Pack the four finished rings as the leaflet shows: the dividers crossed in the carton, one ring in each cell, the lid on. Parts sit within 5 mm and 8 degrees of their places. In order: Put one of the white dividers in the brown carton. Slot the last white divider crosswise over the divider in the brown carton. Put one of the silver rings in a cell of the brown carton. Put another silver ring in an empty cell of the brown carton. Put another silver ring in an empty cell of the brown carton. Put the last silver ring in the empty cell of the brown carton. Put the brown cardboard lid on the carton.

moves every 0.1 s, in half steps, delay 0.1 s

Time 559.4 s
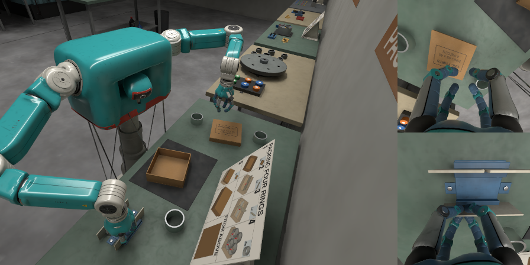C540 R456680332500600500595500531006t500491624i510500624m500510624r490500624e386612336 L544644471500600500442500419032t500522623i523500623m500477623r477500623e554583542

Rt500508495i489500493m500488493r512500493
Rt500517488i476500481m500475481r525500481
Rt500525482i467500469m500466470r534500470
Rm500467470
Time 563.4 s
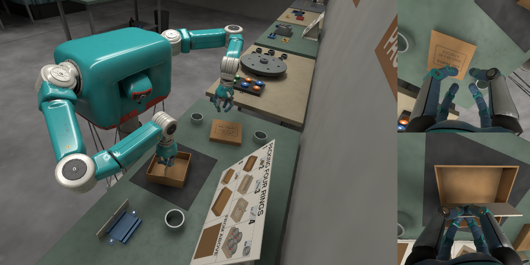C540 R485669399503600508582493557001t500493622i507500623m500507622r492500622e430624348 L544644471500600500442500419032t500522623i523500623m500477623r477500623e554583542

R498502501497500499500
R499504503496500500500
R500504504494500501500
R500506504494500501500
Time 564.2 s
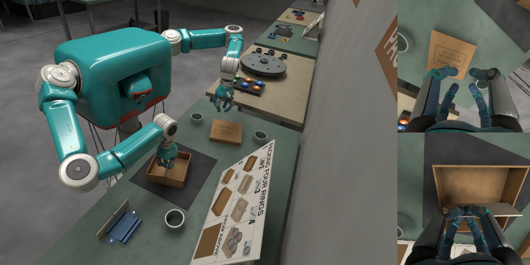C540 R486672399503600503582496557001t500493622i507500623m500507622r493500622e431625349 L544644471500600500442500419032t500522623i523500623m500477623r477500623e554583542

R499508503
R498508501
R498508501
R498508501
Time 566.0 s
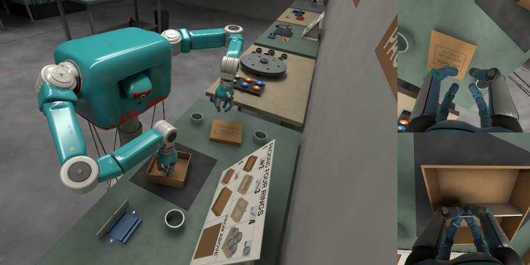C540 R485679400503600503582496557003t500492622i508500623m500508623r491500623e430628350 L544644471500600500442500419032t500522623i523500623m500477623r477500623e554582542

Rt500497500i503500500m500503500r497500500
Rt500497500i503500500m500503500r497500500
Rt500493500i507500500m500507500r494500500
Rt500492501i508500500m500507500r493500500
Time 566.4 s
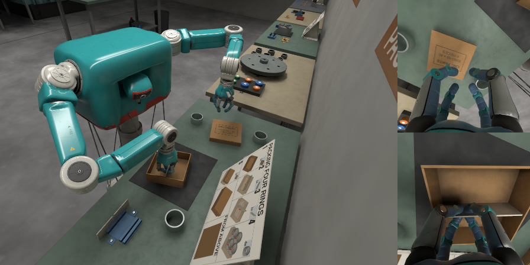C540 R485680400503600503582496557011t500488622i512500623m500512623r488500623e430628350 L544644471500600500442500419032t500522623i523500623m500477623r477500623e554583542

Rt500496500i505500500m500505500r495500500
Rt500499500m500502500
hold
R498484501
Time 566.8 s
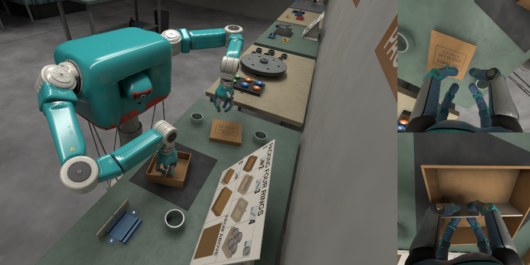C540 R485680400503600503582496557020t500483622i517500623m500517623r483500623e430628350 L544644471500600500442500419032t500522623i523500623m500477623r477500623e554583542

R498468501t500496500i504500500m500504500r497500500
R495440496t500494500i506500500m500506500r494500500
R490418490
R471422468498504501500t500497501
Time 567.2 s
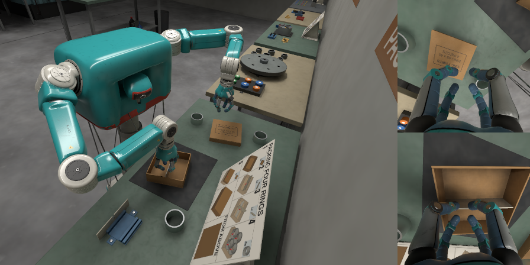C540 R485669398503600503582496557029t500478622i521500623m500521623r479500623e431623348 L544644471500600500442500419032t500522623i523500623m500477623r477500623e554582542

R451442442499510503500
R437466425499512503500
R430486417499514503500
R429496415498514501500
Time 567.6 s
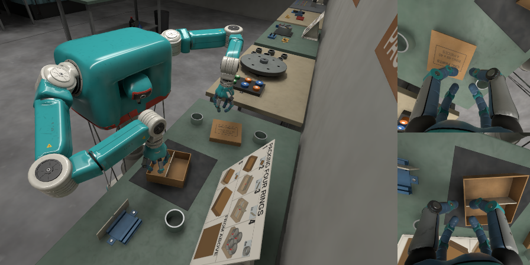C540 R473661383502600502587497550032t500477623i523500623m500523623r477500623e415617339 L544644471500600500442500419032t500522623i523500623m500477623r477500623e554583542

R431496414498514501500
R432496416499514503500
R431498414499516503500
R429498415499516503500e399450498
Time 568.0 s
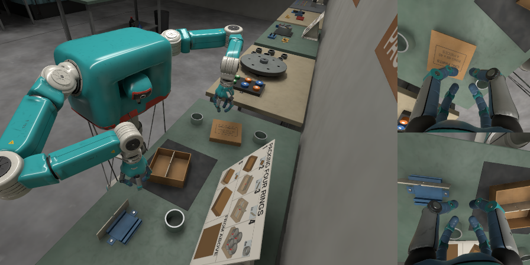C540 R458661365501600501592499540032t500477623i523500623m500523623r477500623e392609335 L544644471500600500442500419032t500522623i523500623m500477623r477500623e554583542

R430498417498514501500e404442504
R436496423498512501500
R445496432498508501500
R466496457498504501500
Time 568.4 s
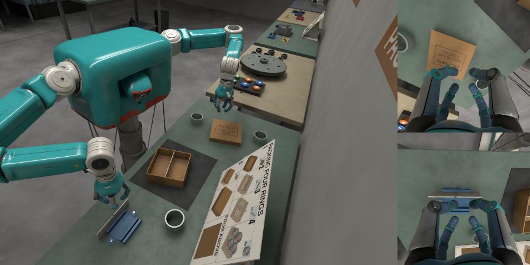C540 R444661348500600500595500532032t500477623i523500623m500523623r477500623e374598336 L544644471500600500442500419032t500522623i523500623m500477623r477500623e554582542

hold
R497496499
R500496500
R500498500
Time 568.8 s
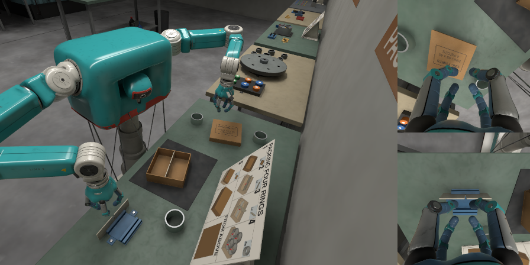C540 R442661346500600500595500531032t500477623i523500623m500523623r477500623e372596337 L544644471500600500442500419032t500522623i523500623m500477623r477500623e554582542

R504518503
R507544505
R507564505
R506570503
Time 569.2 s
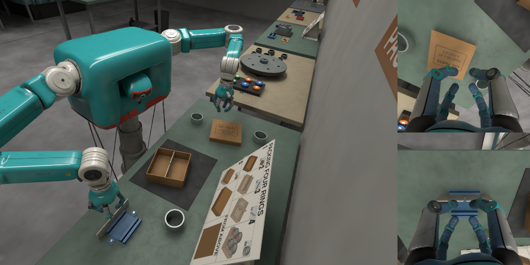C540 R444670347499600500595501531032t500477623i523500623m500523623r477500623e374602336 L544644471500600500442500419032t500522623i523500623m500477623r477500623e554582542

R504560503
R501542502
R498520501
R498504501500502500500
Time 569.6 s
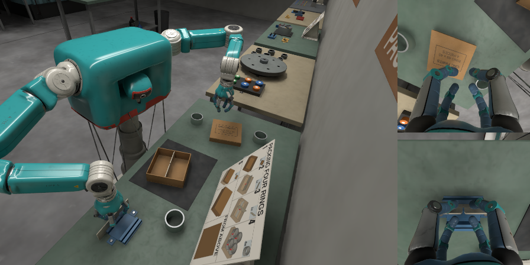C540 R444680347499600500595501531032t500477623i523500623m500523623r477500623e375608337 L544644471500600500442500419032t500522623i523500623m500477623r477500623e554582542

hold
Rt500503499i498500500m500498500r501500500
Rt500506499i496500500m500496500r504500500
Rt500505500i496500500
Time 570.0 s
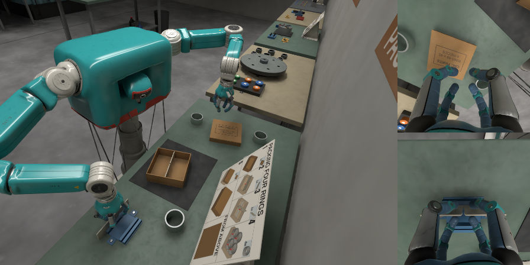C540 R444680347499600500595501531028t500480623i521500623m500521623r478500623e375609337 L544644471500600500442500419032t500522623i523500623m500477623r477500623e554582542

Rt500504500i496500500m500496500r504500500
Rt500504500i495500500m500496500r504500500
Rt500505500m500496500r504500500
Ri495500500m500495500r504500500
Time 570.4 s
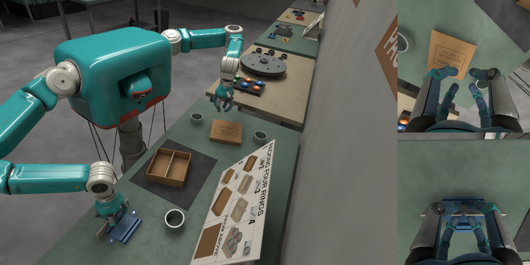C540 R444680347499600500595501531018t500486623i516500623m500517623r483500623e375608337 L544644471500600500442500419032t500522623i523500623m500477623r477500623e554582542

Rt500504500i495500500m500495500r504500500
Rt500505500i495500500m500495500r504500500
Ri495500500m500495500r504500500
Rt500505500i495500500m500495500r505500500
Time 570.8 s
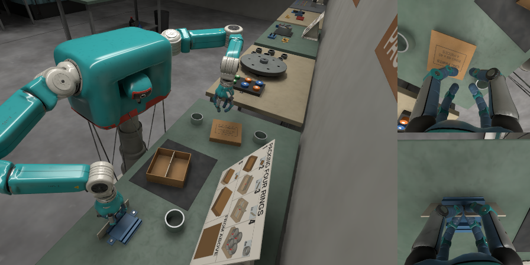C540 R444680347499600500595501531008t500491623i511500623m500512623r487500623e375608337 L544644471500600500442500419032t500522623i523500623m500477623r477500623e554582542

Rt500502500i495500500m500497500r505500500
Rt500499500i494500500m500500499r505500500
Rt500504498i494500497m500493497r505500498
Rt500515491i481500487m500479487r518500488
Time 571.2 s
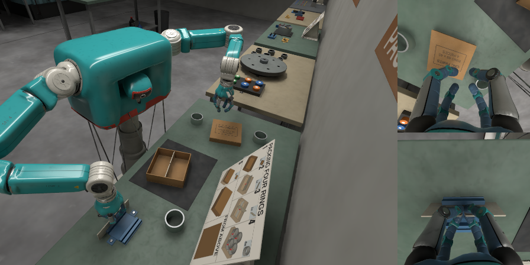C540 R444680347499600500595501531007t500491624i508500624m500511623r489500624e375608337 L544644471500600500442500419032t500522623i523500623m500477623r477500623e554582542

Rt500523484i470500474m500468476r530500476
Rt500525481i467500469m500466471r533500471
Rr531500473 L498496501498500501500
R500474500 L492496493489500508500
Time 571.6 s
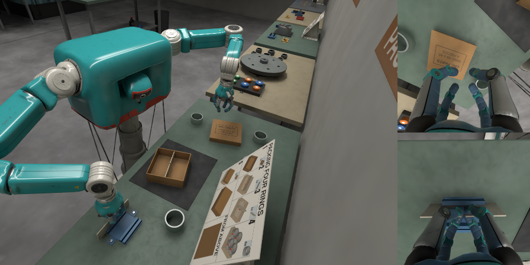C540 R444680347499600500595501531001t500494622i507500623m500508622r492500622e375608337 L544644471500600500442500419032t500522623i523500623m500477623r477500623e554582542

R500448500m500468472 L484494483477500517500
R503430505510494493500 L481494478470500521500
R510426515521488484500 L481494476468500522500
R522434524525486480500 L480492475469500523500
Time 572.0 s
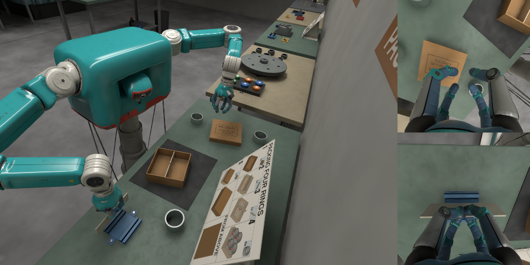C540 R446667348505600507594493534001t500494622i507500623m500508622r492500622e373601337 L540643466486597480443476421032t500522623i523500623m500477623r477500623e552585548

R533448537526486477500 L480492475469500523500
R543464547528486476500 L481494476468500522500
R548476551528486476500 L481496476468500522500
R551482552525486475500 L481496476469500523500
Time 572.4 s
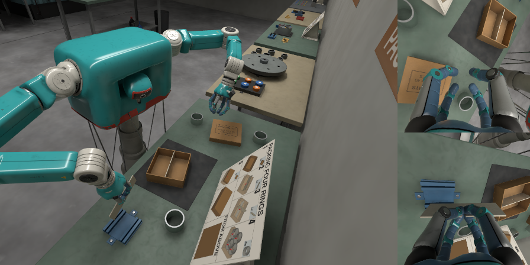C540 R455659358520594528587470540001t500494622i507500623m500508622r492500622e373602337 L535642460471586459449450430032t500522623i523500623m500477623r477500623e550589554

R551482552524488473500 L481494476469500523500
R551482552526488472500 L480494475469500523500
R549484553524488473500 L480494475468500522500
R549484553523488472500 L480494475468500522500
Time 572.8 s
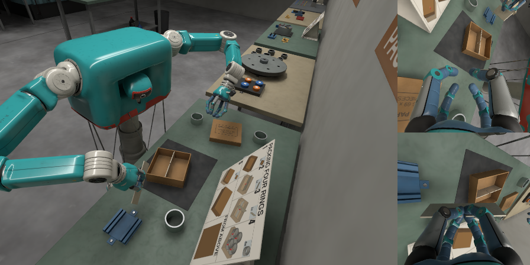C540 R466656370533582547575447540001t500494622i507500623m500508622r492500622e377610337 L531641454458569441459428444032t500522623i523500623m500477623r477500623e549596557

R551482552523490472500 L480496475469500523500
R551482552523490472500e525546509 L478496476469500523500
R549484553522490470500 L480496475468500522500
R549484553522492470500 L480496475468500522500
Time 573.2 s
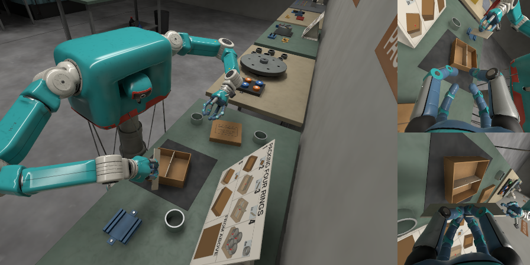C540 R478653381545564563558426534001t500494622i507500623m500508622r492500622e382621339 L527640448448546428473411463032t500522623i523500623m500477623r477500623e547608558

R549484553522492470500 L478496476469500523500
R551484552521492468500 L480496475469500523500
R552484554521494468500 L480496475469500523500
R552484554520496469500 L477496474468500522500
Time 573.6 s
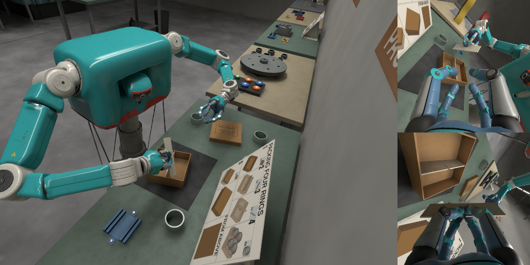C540 R489650393553541574538410523001t500494622i507500623m500508622r492500622e390634345 L522639442442519421489402485032t500522623i523500623m500477623r477500623e542625556

R550484555520496469500 L477496474468498522500
R549484553521496468500i467499469m501468473r530499474 L486496483479498516500
R551484552521496468500
R551484552520498469500e546554557
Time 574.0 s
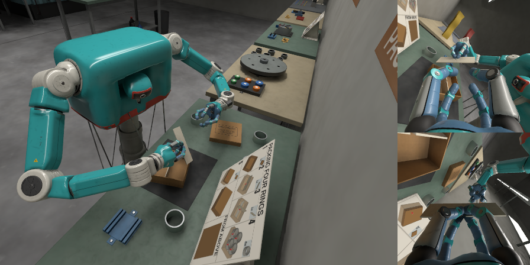C540 R500647405557516580515402509001t500494622i507500623m500508622r492500622e399648356 L519639438442500419499400500032t500522623i523500623m500477623r477500623e536637552

R548486551518500470500e543548559
R530490534512500480500
hold
hold
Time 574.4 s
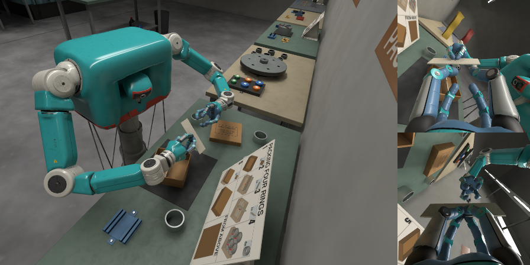C540 R507645412558500581500400500001t500494622i507500623m500508622r492500622e406655365 L519639438442500419500400500032t500522623i523500623m500477623r477500623e536637552

R498496501i467499469m501468473r530499474
Ri467499469m501468473r530499474 L498496501
Ri467499469m501468473r530499474
Ri467499469m501468473r530499474
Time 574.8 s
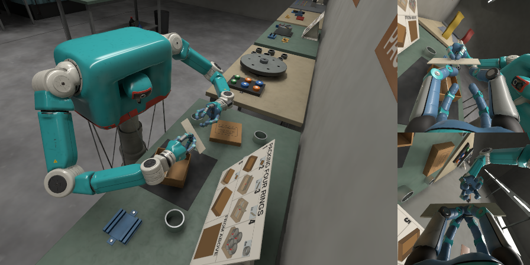C540 R507645412558500581500400500001t500494622i507500623m500508622r492500622e406655365 L519639438442501419499400500032t500522623i523500623m500477623r477500623e536637552

Ri467499468m501468473r530499473 L498498501
Ri467499468m501468473r530499473
Ri467499468m501468473r530499474
Ri467499468m501468473r530499474
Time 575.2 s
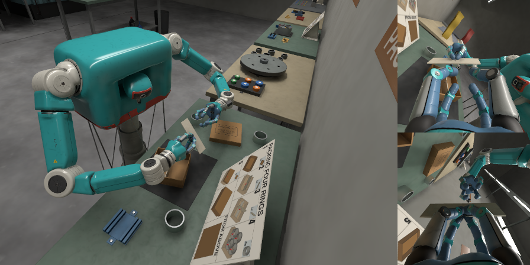C540 R507645412558500581500400500001t500494622i507500623m500508622r492500622e406655365 L519639438442501419499400500032t500522623i523500623m500477623r477500623e536637552

Ri467499468m501468473r530499474
Ri467499468m501468473r530499474 L492496493
Ri467499468m501468473r530499474 L477494474496500502500
Ri467499468m501468473r530499474 L463492456494500501500e504514461
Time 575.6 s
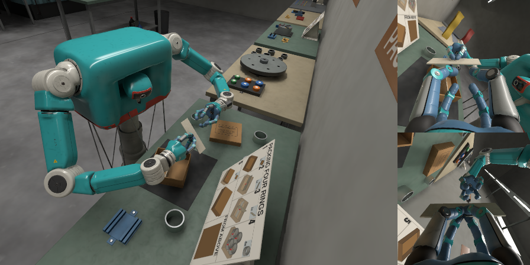C540 R507645412558500581500400500001t500494622i507500623m500508622r492500622e406655365 L517639436442499419500400501032t500522623i523500623m500477623r477500623e536638550

Ri467499468m501468473r530498474 L456492444
Ri467499468m501468473r530498474 L460492447498500501500
Ri467499468m501468473r530498474 L468492458498500501500
Rt501523482i467499468m501468473r530498474 L480494475
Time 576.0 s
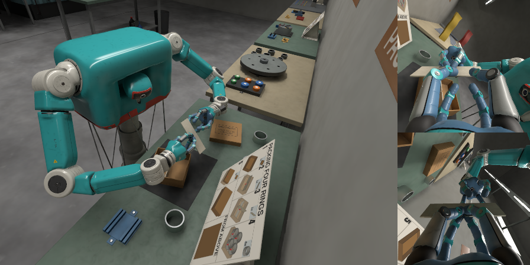C540 R507645412558500581500400500001t500494622i507500623m500508622r492500622e405655365 L509638425442497419501400503032t500522623i523500623m500477623r477500623e537641540

Rt501523482i467498468m501468473r530498474 L490496490
Rt501523482i467498468m501468473r530498474
Rt501523482i467498468m501468473r530498474
Rt501523482i467498468m501468473r530498474 Lt500495500i495500500m500505500r505500500
Rt501523482i467498467m502468473r530498474
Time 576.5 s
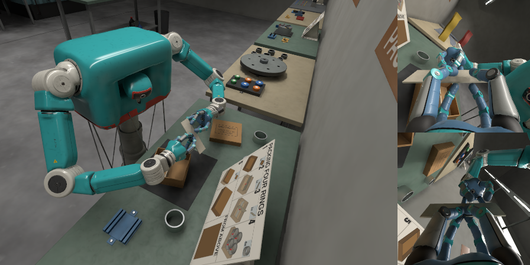C540 R507645412558500581500400500001t500494622i507500623m500508622r492500622e405655365 L508638423442497419501400503030t500521623i522500623m500478623r478500623e537641539

Rt501523482i467498467m502469473r530498474 Lt500495500i495500500m500505500r505500500
Rt501523482i467498467m502469473r530498474 Lt500495500i495500500m500505500r505500500
Rt501523482i467498467m502469473r530498474 Lt500495500i495500500m500505500r505500500
Rt501523482i467498467m502469473r530498474 Lt500495500i495500500m500505500r505500500
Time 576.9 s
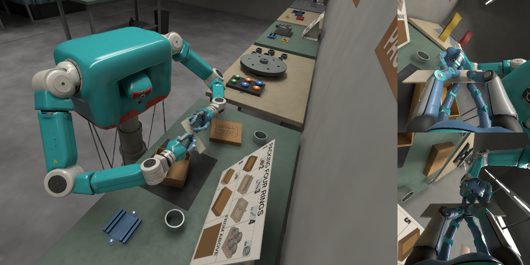C540 R507645412558500581500400500001t500494622i507500623m500508622r492500622e406655365 L508638423442497419501400503017t500515623i516500623m500484623r484500623e537641539

Rt501523482i466498467m502469473r530498474 Lt500495500i494500500m500506500r506500500
Rt501523482i466498467m502469473r530498474 Lt500495500i494500500m500506500r506500500
Rt501523482i466498467m502469473r530498474 Lt500499500i494500500m500506500r506500500
Rt501523482i466498467m502469474r530498474 Li494500499m500506499r506500499
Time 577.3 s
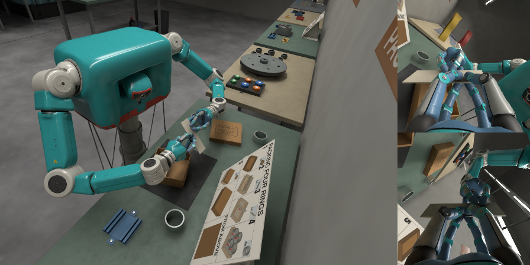C540 R507645412558500581500400500001t500494622i507500623m500508622r492500622e406655365 L508638423442497419501400503008t500511624i511500624m500490624r490500624e537641539

R500496500t501523482i466498467m502469474r530498474 Lt500499499i498500499m500503499r503500499
Rt501523482i466498467m502469474r530498474 Lt500489494i486500491m500513492r513500492
Rt501523482i466498467m502469474r530498474 Lt500480487i473500480m500525481r525500481
Rt501523482i466498467m502469474r530498474 Lt500474481i465500468m500534469r534500469
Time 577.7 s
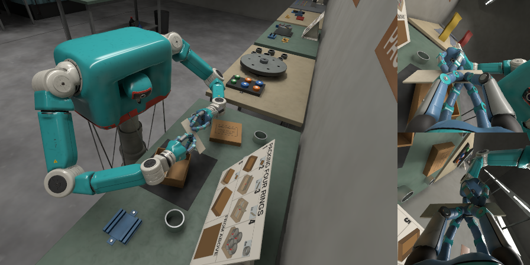C540 R507645412558500581500400500001t500494622i507500623m500508622r492500622e406655365 L508638423442497419501400503003t500508622i508500623m500493623r493500623e537641539

Rt501523482i466498467m502469474r530498474 Lt500476482i466500470m500532471r532500471
Rt500515490i477498482m501479486r520498486 Lt500477483
Rt500503499i495500498m500496498r504500498
Rt500499500i501500500m500501500r499500500
Rt500498500i502500500m500502500r498500500 Lt500479484i468500472m500531473r531500473
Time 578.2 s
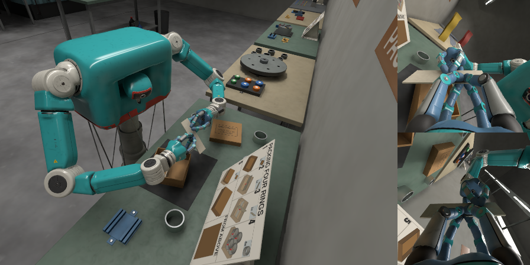C540 R507645412558501581501400500003t500493623i508500623m500509623r491500622e406655364 L508638423442497419500400503001t500507622i508500623m500493622r493500622e537641539

Rt500497499i503500499m500503499r497500499
Rt500494499i507500499m500506499r494500499 Lt500478483i467500470m500532471r532500471
Rt500492500i508500500m500507500r492500501 Lt500481487i471500477m500528478r528500478
Rt500493500i507500500r494500501 Lt500484490i475500481m500524482r524500482
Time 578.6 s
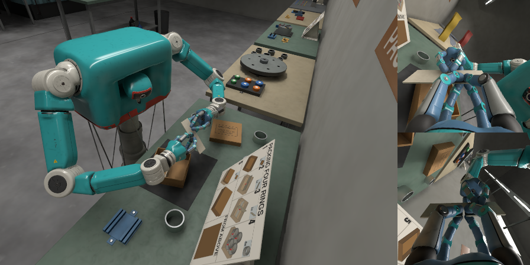C540 R507645412558500581500400500012t500488622i513500622m500513622r487500622e406655365 L508638423442497419500400503001t500507622i508500623m500493622r493500622e537641539

Rt500497501i503500501m500502501r498500501
hold
R492498493 L497500504503500496500
R477498469497500499500 L495508507510502490500
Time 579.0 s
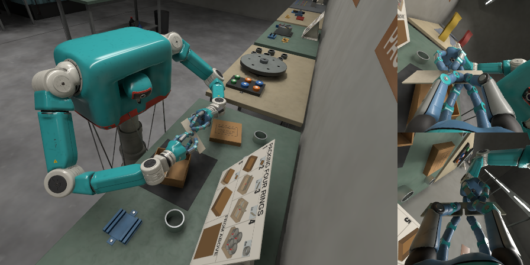C540 R507645412558500581500400500020t500483623i517500623m500517623r483500623e405655364 L508638423442497419500400503002t500508622i508500623m500493622r493500622e538640539

R468496458496500500500 L494512510514504488500
R479496473 Le506488503
R492496493 Le490514503
R495496496496500500500t500493500i506500500m500507500r494500500 L496500500504500495500e495508498
